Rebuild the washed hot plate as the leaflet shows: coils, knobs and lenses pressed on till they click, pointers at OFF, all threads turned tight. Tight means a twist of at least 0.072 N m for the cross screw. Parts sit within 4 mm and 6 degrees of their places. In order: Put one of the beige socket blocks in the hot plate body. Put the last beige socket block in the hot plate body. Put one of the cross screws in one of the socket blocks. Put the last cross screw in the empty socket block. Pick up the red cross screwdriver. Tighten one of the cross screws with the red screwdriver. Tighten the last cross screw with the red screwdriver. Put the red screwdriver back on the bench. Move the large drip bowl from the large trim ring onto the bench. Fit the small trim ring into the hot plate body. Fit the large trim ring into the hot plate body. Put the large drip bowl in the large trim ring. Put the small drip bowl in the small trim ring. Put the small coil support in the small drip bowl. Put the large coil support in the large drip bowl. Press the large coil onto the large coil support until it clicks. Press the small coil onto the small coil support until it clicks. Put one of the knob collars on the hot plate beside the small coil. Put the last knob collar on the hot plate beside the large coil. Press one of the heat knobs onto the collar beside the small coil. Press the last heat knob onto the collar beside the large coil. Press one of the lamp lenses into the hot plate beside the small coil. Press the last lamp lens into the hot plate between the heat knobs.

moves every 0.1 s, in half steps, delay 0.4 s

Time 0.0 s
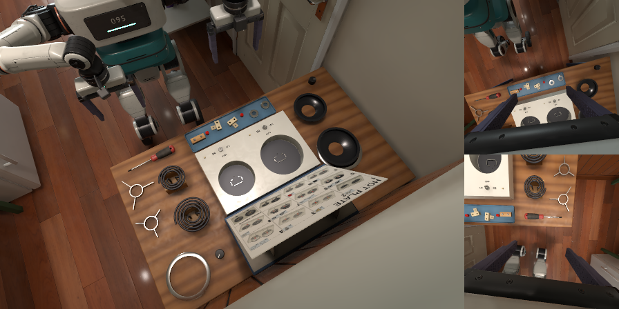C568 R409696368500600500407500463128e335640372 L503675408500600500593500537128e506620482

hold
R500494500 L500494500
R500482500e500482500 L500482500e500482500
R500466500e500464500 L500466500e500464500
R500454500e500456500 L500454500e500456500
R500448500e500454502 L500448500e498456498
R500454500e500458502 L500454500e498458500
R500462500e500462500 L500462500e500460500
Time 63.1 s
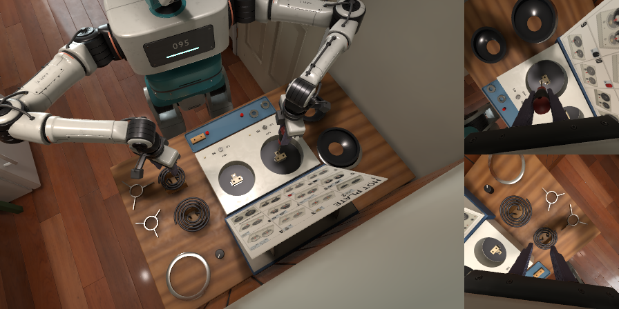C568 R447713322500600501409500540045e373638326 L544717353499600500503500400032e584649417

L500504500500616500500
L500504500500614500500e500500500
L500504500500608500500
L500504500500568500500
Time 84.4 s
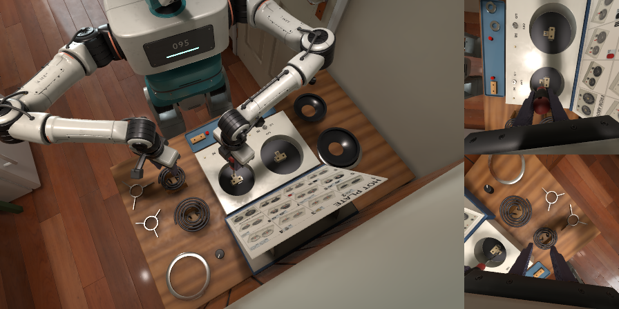C568 R447713322500600501409500540045e373638326 L501717329499600500559500419032e557641380

L502506502502564500500e500502500
L504506501500522500500
hold
L502506500
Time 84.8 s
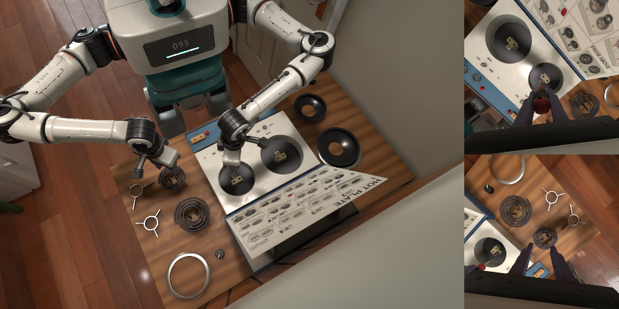C568 R447713322500600501409500540045e373638326 L501717329499600500480500402032e557644380

hold
L500500500502496498500
L500494500500486498500
L500494498500452500500
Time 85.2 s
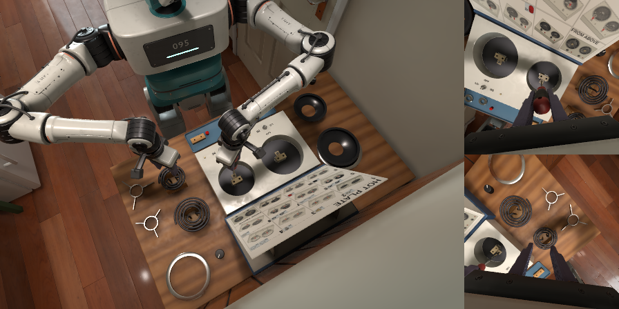C568 R447713322500600501408500540045e373638326 L501717329499600500453499411032e557644380

L500494498500416500500
L500498498500400500500e498490500
L500500498500398500500
L500500500500398500500e498486502
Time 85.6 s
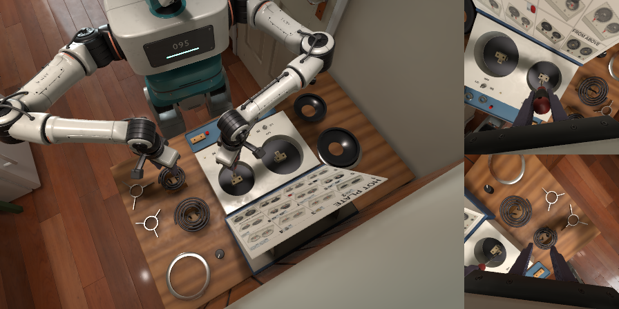C568 R447713322500600501409500540045e373638326 L501717329500600500458500409032e557643380

L502500500500396502500
L500498500500396502500
L502500500500398500500e496486501
L502500500500398500500
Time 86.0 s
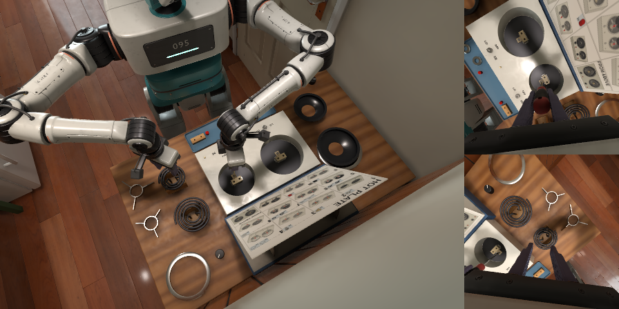C568 R447713322500600501409500540045e373638326 L501716329500600500526500403032e556642380

L500498500500398500500
L500500502500398500500e494482501
L500500502500396502500
L500498502500396502500
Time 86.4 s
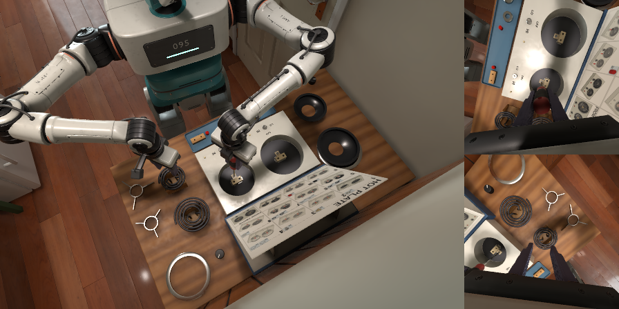C568 R447713322500600501408500540045e373638326 L502716329500600499587500450032e556639380

L502500500500398500500e494484501
L502500500500398500500
L500500500500404500500
L500506502500440500500
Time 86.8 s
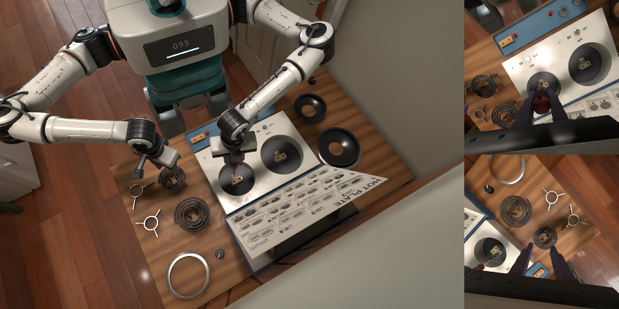C568 R447713322500600501409500540045e373638326 L502716329500600499597500526032e555636380

L500508500500488500500
L502506500500546500500e500504498
L500504500500590498500
L500504500500610498500
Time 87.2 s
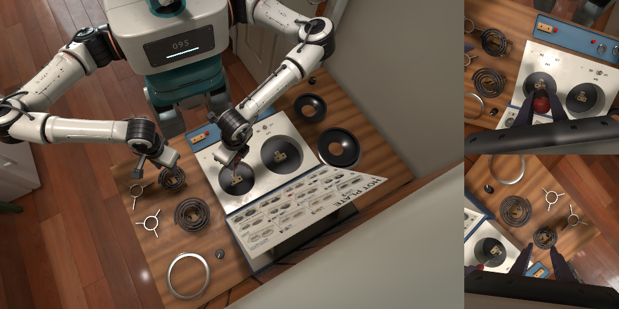C568 R447713322500600501409500540045e373638326 L502716329501600500552500586032e554633381

L500504500500614500500e506516499
L502504498502614500500
L500504500500614498500
L500504500500616498500e503518497
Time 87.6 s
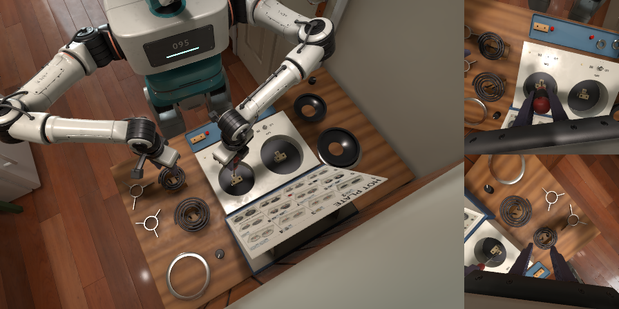C568 R447713322500600501408500540045e373638326 L502717329500600499572501570032e555634381

L500504500500616498500
L500504500500614498500e502514498
L500504500500614500500
L500504500500616500500e499512496
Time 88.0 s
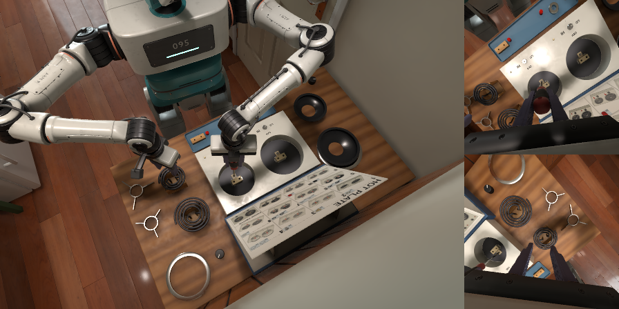C568 R447713322500600501409500540045e373638326 L501717329500600499600500491032e556638380

L500504500500616498500
L498504502500616498500
L500504502500614500500e502510500
L500504502500614500500
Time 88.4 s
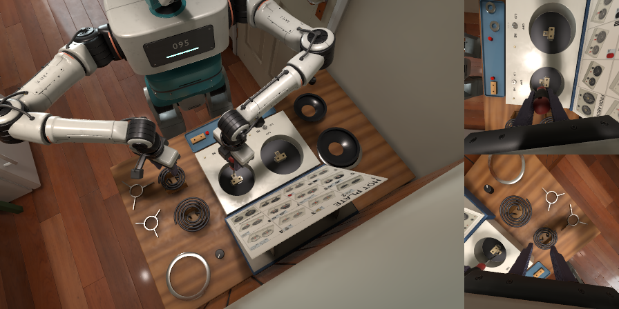C568 R447713322500600501409500540045e373638326 L501717329499600500558500419032e557641380

L500504502500616500500
L500504502500616500500e500508498
L500504502500614500500
L500504502500614500500
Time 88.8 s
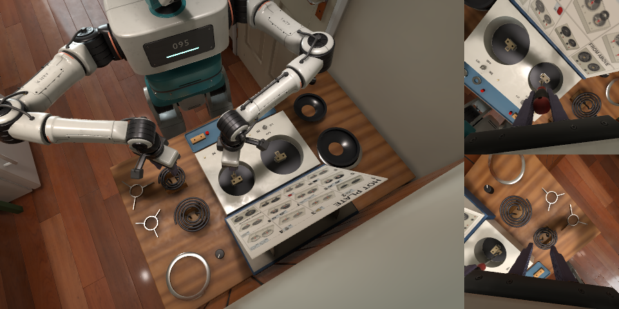C568 R447713322500600501409500540045e373638326 L501717329499600500476500403032e557643380

L502504502500616500500e500508498
L502504502502616500500
L502504502502608500500
L500504502500568500500
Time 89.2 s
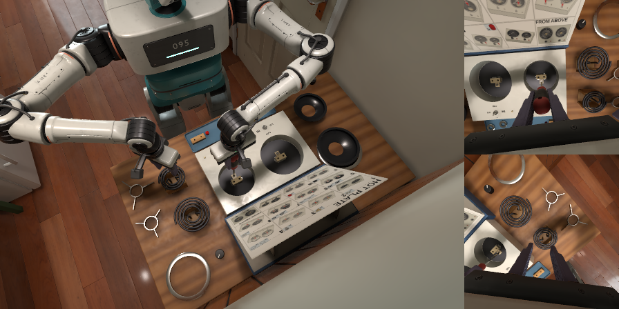C568 R447713322500600501409500540045e373638326 L501717329500600500411500455032e557645379

hold
L500504500
hold
hold
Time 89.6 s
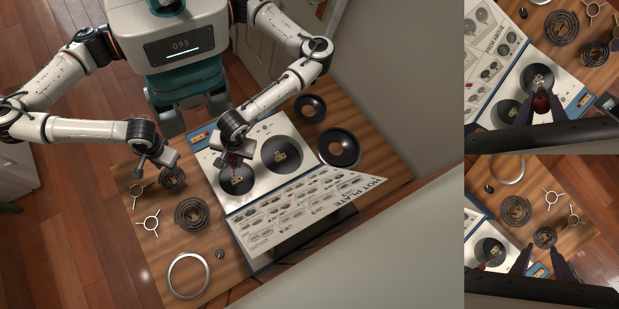C568 R447713322500600501409500540045e373638326 L501717329500600500410500543032e557648379

L500498500502498500500
L500494500502486500500
L500494500500448500500e498486500
L498496500500408500500
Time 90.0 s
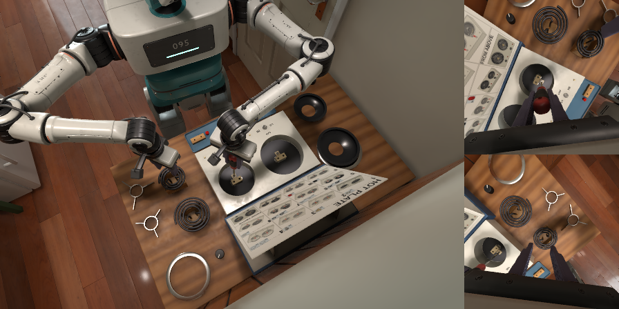C568 R447713322500600501409500540045e373638326 L501717329500600500411500546032e557648379

L498498500500392500500
L500500500500388500500e498490500
L500500500500388500500
L498498498500388500500
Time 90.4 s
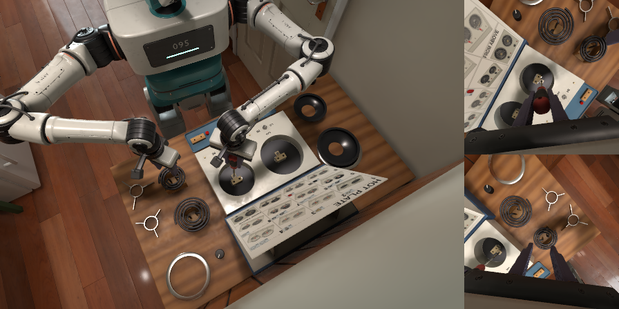C568 R447713322500600501409500540045e373638326 L502717329500600501404500529032e557646379

L498500498500388500500e498490500
L500500498500388500500
L500500500500388500500e498484502
L500500500500388500500
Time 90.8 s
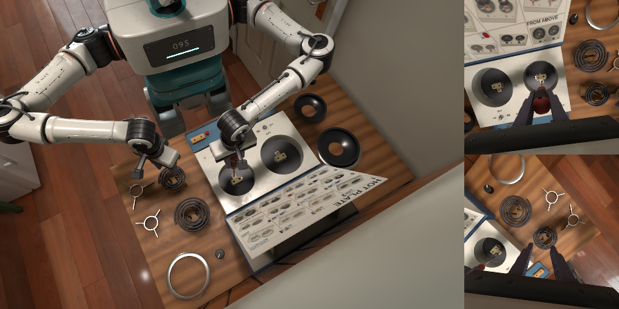C568 R447713322500600501408500540045e373638326 L501717329500600501414500448032e557645379

L500498500500388500500
L500500500500388500500e498488502
L502500500500388500500
L500498500500388500500
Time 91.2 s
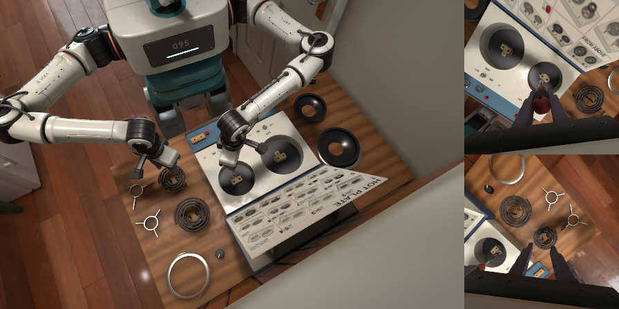C568 R447713322500600501409500540045e373638326 L501717329499600500483500401032e556642380

L500498500500388500500e496484501
L500500500500388500500
L500500500500386500500e494482501
L502500500500386502500
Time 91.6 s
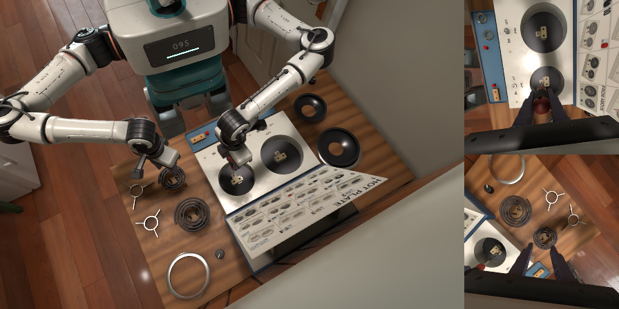C568 R447713322500600501408500540045e373638326 L501717329500600500563500422032e556640380

L502498500500388502500
L502500500500388500500e494484501
L500500500500388500500
L498500500500396500500e492480502
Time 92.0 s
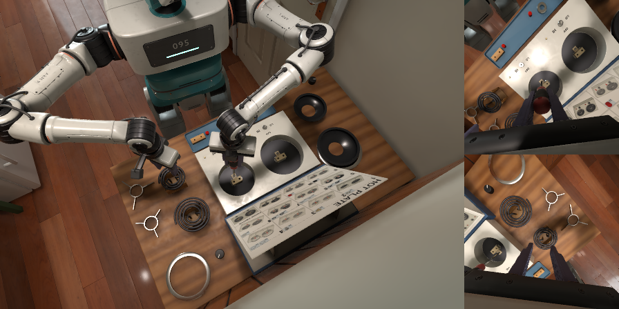C568 R447713322500600501409500540045e373638326 L501717329500600500600500497032e555637380

L500506502500436500500
L500508500498486500500
L500506500500544500500
L500504500500590500500
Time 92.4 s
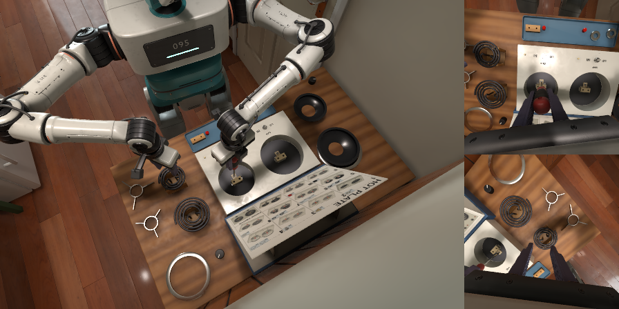C568 R447713322500600501409500540045e373638326 L501716329500600500568500574032e554634380

L500504500500610500500e506518499
L500504500500616500500
L500504500500616500500
L500504500500616500500e503514497
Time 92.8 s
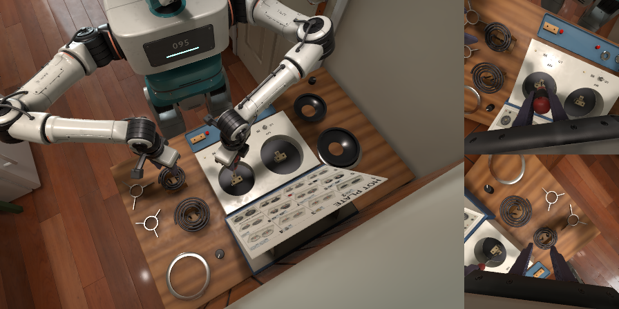C568 R447713322500600501408500540045e373638326 L501717329501600499557500582032e554633380

L500504500500616500500
L500504500500614500500
L500504500500614500500e503518497
L500504500500616500500
